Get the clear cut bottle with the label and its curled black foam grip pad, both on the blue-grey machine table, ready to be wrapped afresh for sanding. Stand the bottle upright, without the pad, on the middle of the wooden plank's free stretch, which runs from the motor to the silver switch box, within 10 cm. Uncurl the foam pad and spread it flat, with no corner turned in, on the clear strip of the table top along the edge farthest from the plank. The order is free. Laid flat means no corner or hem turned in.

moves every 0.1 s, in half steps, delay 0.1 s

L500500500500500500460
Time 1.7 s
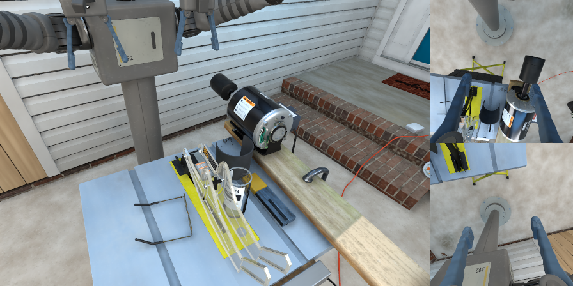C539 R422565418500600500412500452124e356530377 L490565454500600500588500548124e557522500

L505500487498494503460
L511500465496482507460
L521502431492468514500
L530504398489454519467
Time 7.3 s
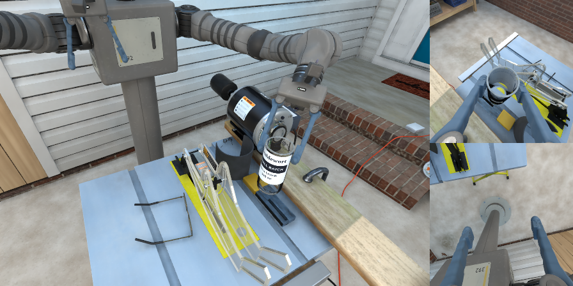C539 R422565418500600500412500452124e356530377 L543582347470569434409500542059e546561467

L646484486497406501500
L646490486498404499500
L645504488498406499500
L637518490500410500500
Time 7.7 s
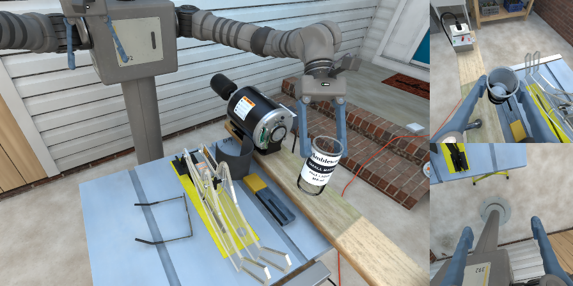C539 R422565418500600500412500452124e356530377 L567580344507568427401499490059e549559471

L610550493501428498500
L577576498501448498500
L542588499501470498500
L519576499
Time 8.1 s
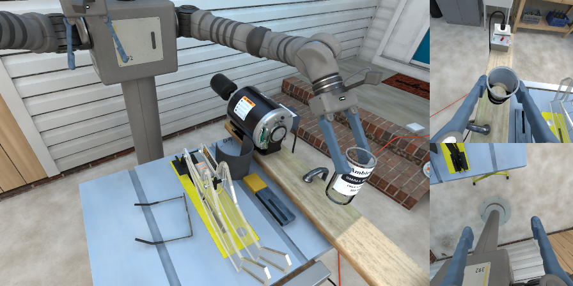C539 R422565418500600500412500452124e356530377 L584588343534568436412499452059e544558465

L504550500
hold
hold
hold
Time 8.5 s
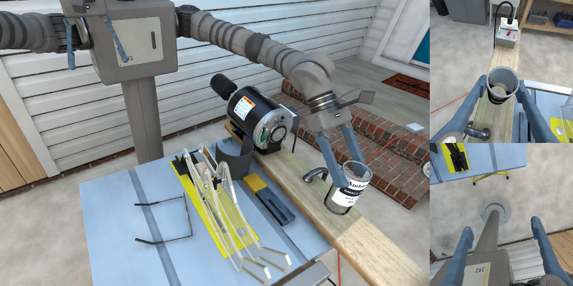C539 R422565418500600500412500452124e356530377 L586596343537568437414500449059e544563465

hold
L500502500
L500506500
L500512500
L500514500
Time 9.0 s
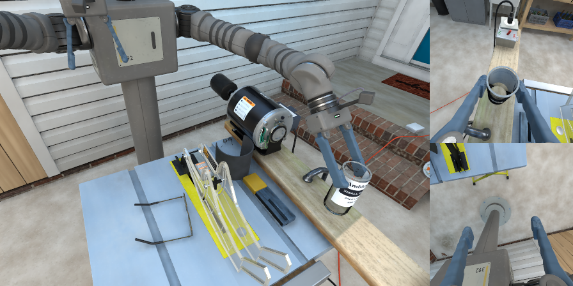C539 R422565418500600500412500452124e356530377 L586596343537568437414500449059e544563465

L500514500
L500514500
L500514500
L500500500
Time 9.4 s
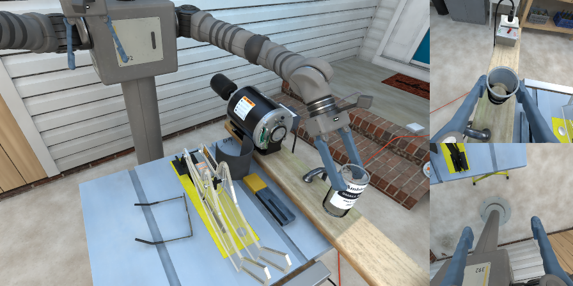C539 R422565418500600500412500452124e356530377 L586598343537568437414500449059e544564465

hold
hold
hold
hold
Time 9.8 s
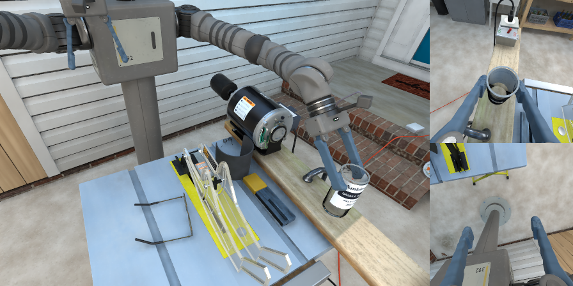C539 R422565418500600500412500452124e356530377 L586598343537568437414500449059e544564465

hold
R512500495500518500460 L500500500500500500540
R529500489501538498460
R550502480501566498460
R569502472504586498500
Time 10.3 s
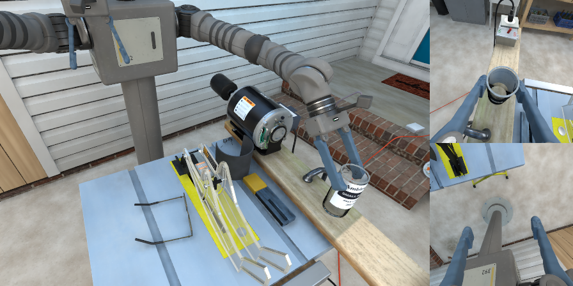C539 R425565417500600500407501463124e357530377 L586598343537568437414500449062e544564465

R583504467504604498500
R595504462504612498460
R603506460504618498471e582520489
R609506458504620498500e586524491 L499498502
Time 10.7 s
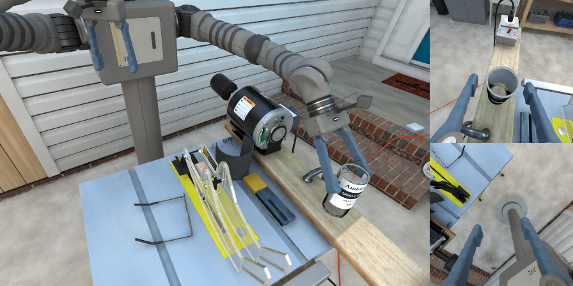C539 R439566412501600502402501520084e367531375 L586598343537568437414500449100e544564465

R611508457504620498500e589528493 L494484510
R612510456504620498500 L488466521
R614514457505620498500 L483444539
R615514455505620498500 L478430554
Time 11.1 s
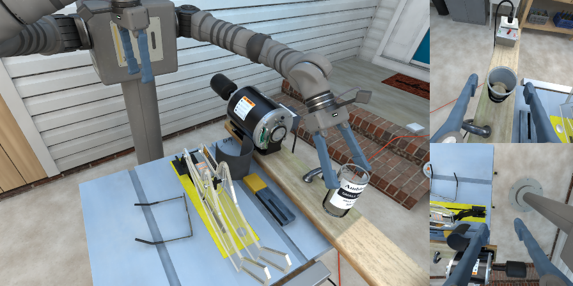C539 R457567405504600503437500578055e382535373 L585595345537568437414500449100e545563466

R615516455507620499500 L477424577500500500500
R615518455507620499500 L481420595
R614522457507620499500 L487424612
R612524456507620499500e580518520 L491428621
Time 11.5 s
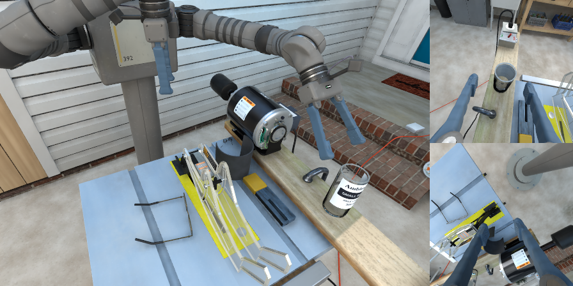C539 R476570397506600505501495600055e396538375 L581583357538568437414500449100e554559478

R611526457509620500500e578516524 L492436620
R609528458509620500500e578516528 L493442609
R606532459511620501500e576516532 L495454587
R601534460511620501500 L497466563
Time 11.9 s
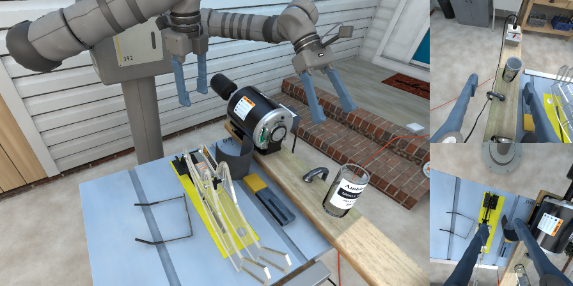C539 R494574390508599506564490576055e410541379 L580572376538567437414500449100e563554495

R595538462511620501500e573518537 L498480536
R591540464512620502500e572522539
R586544466512620502500 L500498504
R580546467514618503500e568522543
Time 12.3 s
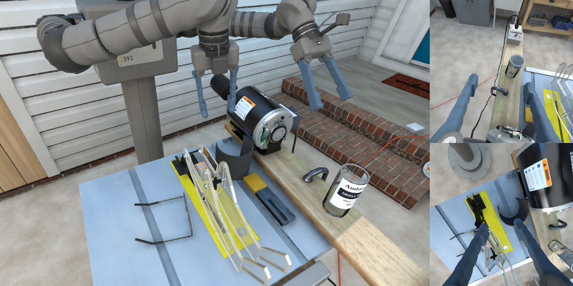C539 R509580384510599507598489517055e423544385 L580569382537568437414500449100e565552502

R574550471514618503500e560524543
R565552475514618503500e554520542
R556554479514614503500e546522537
R545552482514606503500
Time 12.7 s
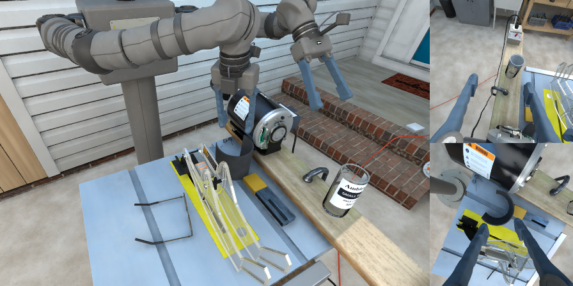C539 R522590379513599509583494444055e436548394 L580569382537568437414500449100e565552502

R535544487512586502500
R524534490508564502500
R513520494504538500500
hold
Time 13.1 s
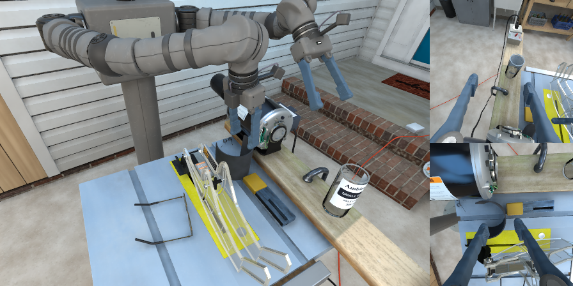C539 R527596377514599509555500416055e440550397 L580569382537568437414500449100e565552502

hold
hold
hold
R503518499497500501500
R505538498495502502500
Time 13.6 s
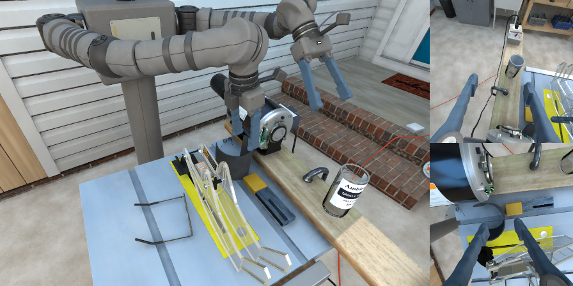C539 R527596377515598509551500414055e440551397 L580569382537568437414500449100e565552502

R510560499494502503500
R511570497492502502500e503526502
R510570499495502502500
R506566497
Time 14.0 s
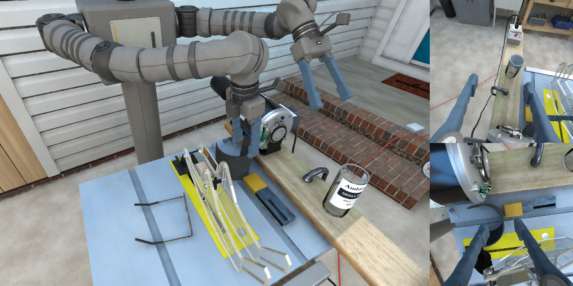C539 R528604376514599506550498413055e441555398 L580569382537568437414500449100e565552502

R505558498
R504548500
R503532502
hold
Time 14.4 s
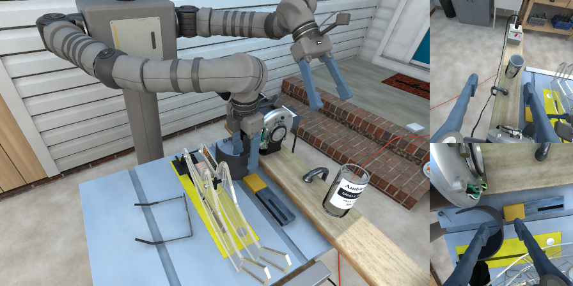C539 R529614376514599504549497413055e441560398 L580569382537568437414500449100e565552502

hold
hold
hold
R500500500500500500460
R500500500500500500460
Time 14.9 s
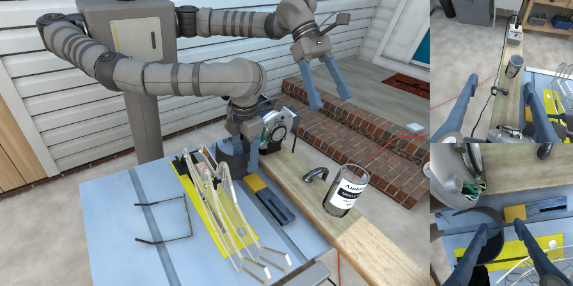C539 R530616376514599504549497413055e441561398 L580569382537568437414500449100e565552502

R500500500500500500460
R500500500500500500460
R500500500500500500479
hold
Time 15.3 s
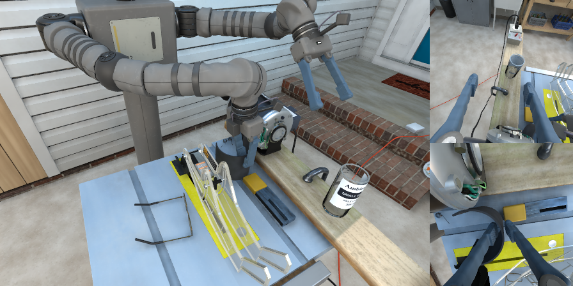C539 R530616376514599504549497413013e441561398 L580569382537568437414500449100e565552502

hold
hold
hold
hold
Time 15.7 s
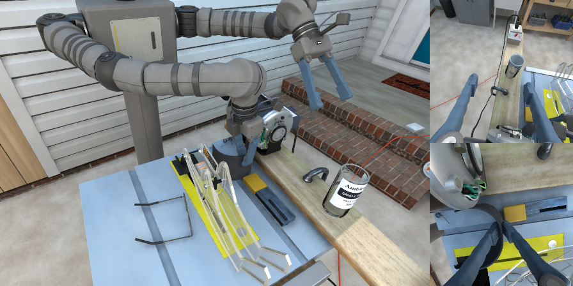C539 R530616376514599504549497413004e441561398 L580569382537568437414500449100e565552502

R496476502
R492448507
R486406513
R481376517
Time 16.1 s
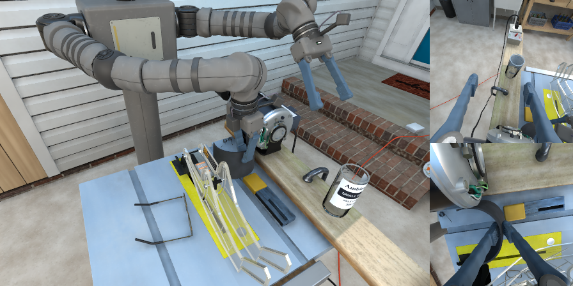C539 R529612377514599504549496413004e440560397 L580569382537568437414500449100e565552502

R478352522502500501500
R476338523
R469334522502496501500
R460338514502490501500
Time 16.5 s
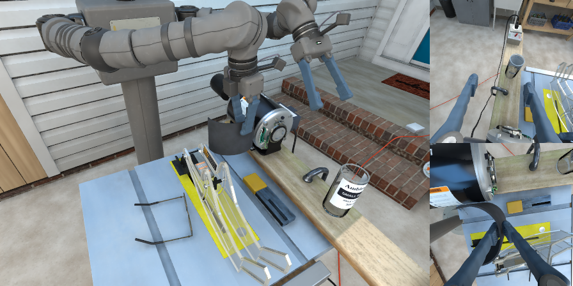C539 R525587380514599504549496413004e438547396 L580569382537568437414500449100e565552502

R431362496500472500500
R399394471501452498500
R370438445500432496500e383474422
R354474429498420495500
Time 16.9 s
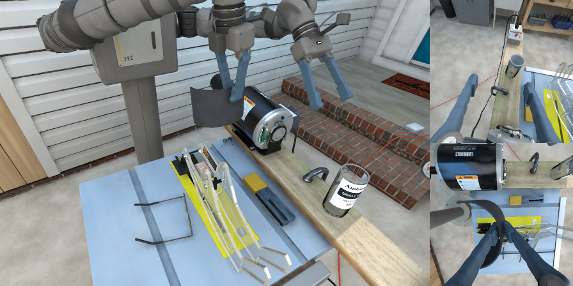C539 R514565379514599505563495422004e431532394 L580569383537568437414500449100e565552502

R348498423498414495500
R346508419498412495500
R344510418498412495500
R345512417498412495500
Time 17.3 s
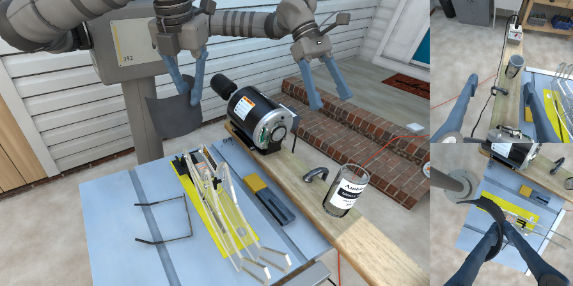C539 R489564366514598511591491460004e408531381 L580569382537568437414500449100e565552502

R348524419497412494500
R354540422497416494500
R369572431498422495500
R387602440498432495500
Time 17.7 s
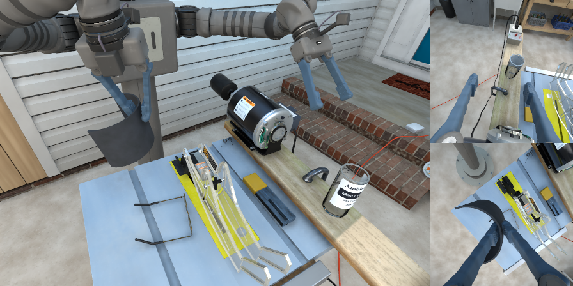C539 R464568353512598516599487508004e387531375 L580569382537568437414500449100e565552502

R413632455500446496500
R433650464500458496500e436588482
R450658474500468496500
R459656479501474494500
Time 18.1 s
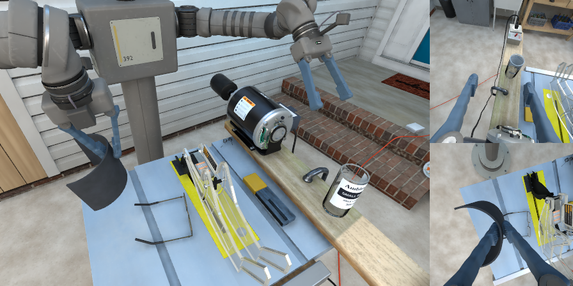C539 R450589346509598519592484537004e372541372 L580569382537568437414500449100e565552502

R466634483506480485500
R471608486511486476500
R477576487515494469500
R483554490517498466500
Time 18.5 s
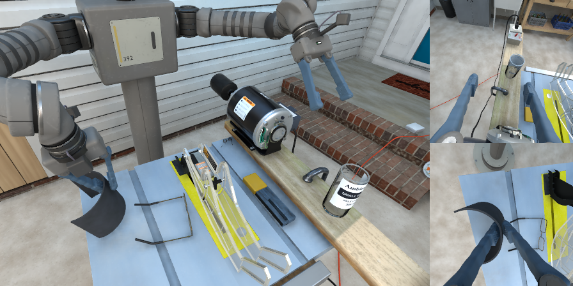C539 R444611343515596524585475546004e365555371 L580569382537568437414500449100e565552502

R484540491517500466500
R485538489518500464500
R484538488519500467500
R483542490516500472500
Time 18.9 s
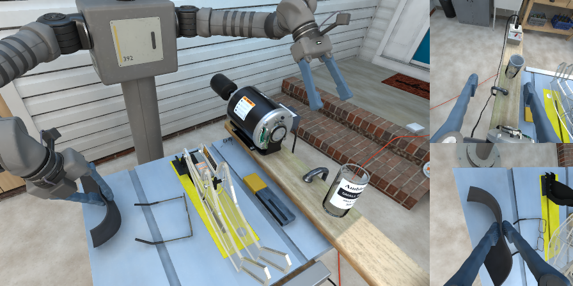C539 R441618341532589534578455543004e357564372 L580569382537568437414500449100e565552502

R481546489508500486500
R483548490499500502500
R488540493491500516500
R493530496485500526500
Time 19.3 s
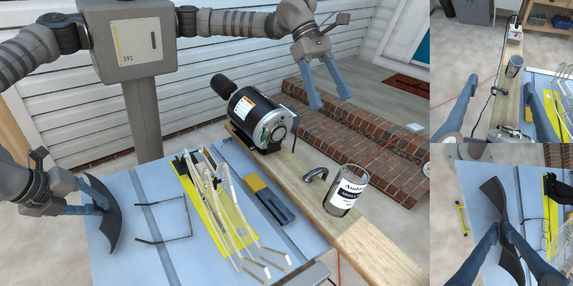C539 R438626340538584537575448541004e353570374 L580569382537568437414500449100e565552502

R498520499482500531500
R500516500481500533500
R500514500481500533500
R500512500483500530500
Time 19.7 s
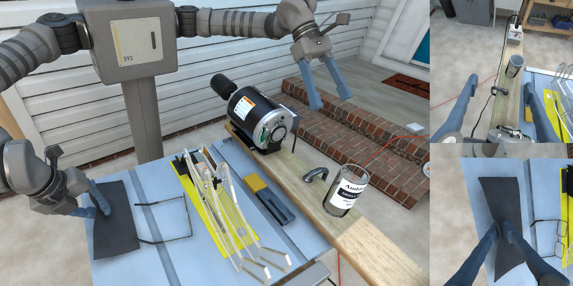C539 R438629339524593529582465545004e357568373 L580569382537568437414500449100e565552502

R500508500488500521500
hold
hold
hold
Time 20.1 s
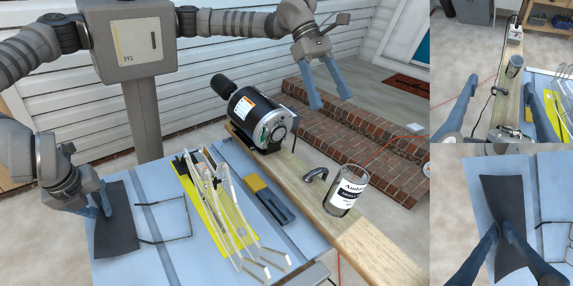C539 R438631339513596523585477547004e360566372 L580569382537568437414500449100e565552502

hold
R497500498499500502540
R493500496499500502540
R490500494499500502540
R490500494500500500540
R490498494500500500522
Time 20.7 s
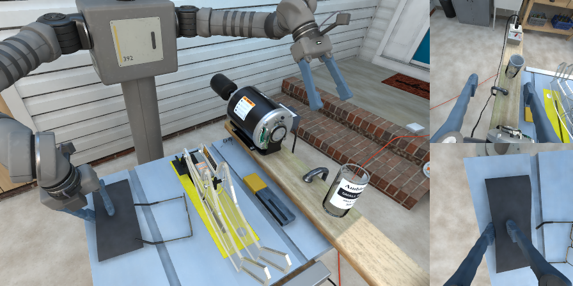C539 R437631339513597523585478547036e360565372 L580569382537568437414500449100e565552502

R488500493
R488500493
R488500493
R488496493
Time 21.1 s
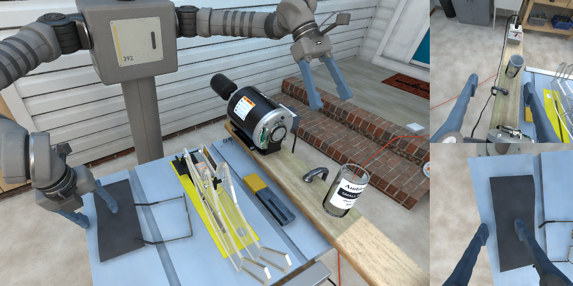C539 R435630338513597523585478547058e359565372 L580569382537568437414500449100e565552502

R488488493
R490464494
R489436496498500499500
R483406502490502494500
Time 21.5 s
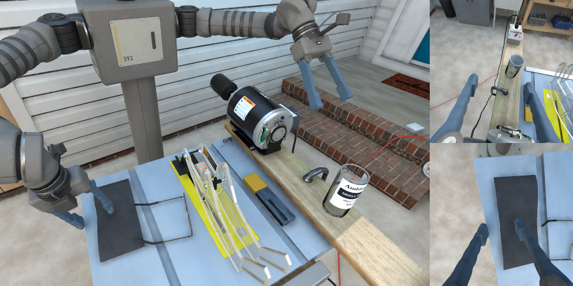C539 R433629337513597523585478547058e358564372 L580569382537568437414500449100e565552502

R472392505479506488500
R459392511467510481500
R452402516458512476500
R451412521456512475500
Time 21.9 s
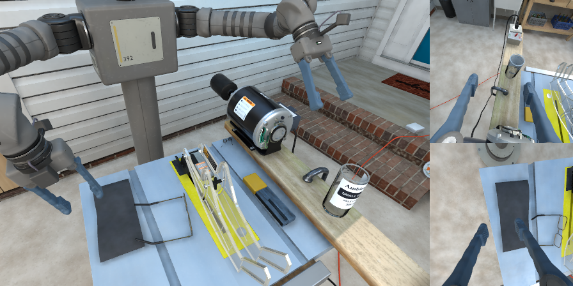C539 R428611338520598509586478547058e342557376 L580569382537568437414500449100e565552502

R453422522456510475500
R462436518465508480500
R470454513474506485500
R483472506485504489500
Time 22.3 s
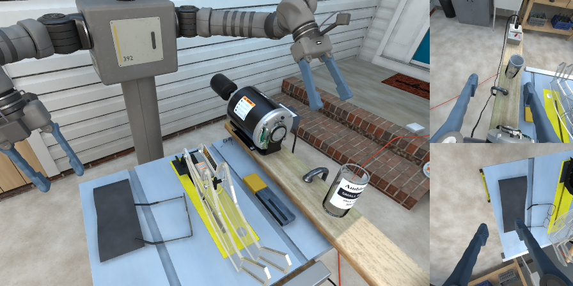C539 R422599341531594487586478547058e327557384 L580569382537568437414500449100e565552502

R492488502494502494500
hold
hold
hold
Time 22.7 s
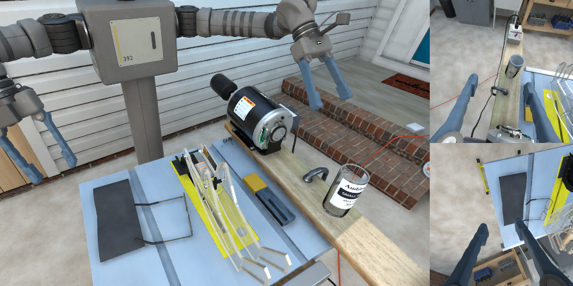C539 R419596341535591480585478547058e322557387 L580569382537568437414500449100e565552502

hold
hold
hold
hold
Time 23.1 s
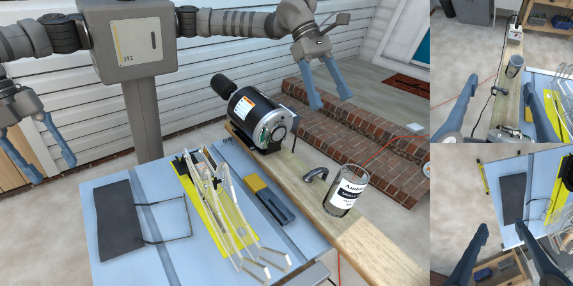C539 R419596341535592480585477547058e322557387 L580569382537568437414500449100e565552502

hold
hold
hold
hold
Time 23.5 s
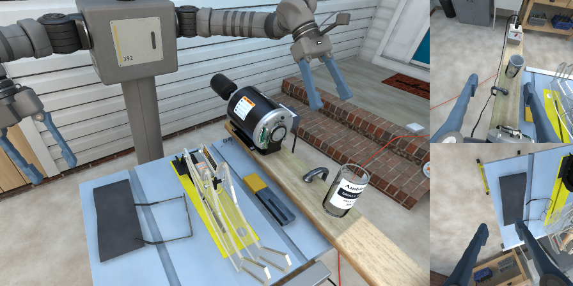C539 R419596341535592480585477547058e322557387 L580569382537568437414500449100e565552502

done
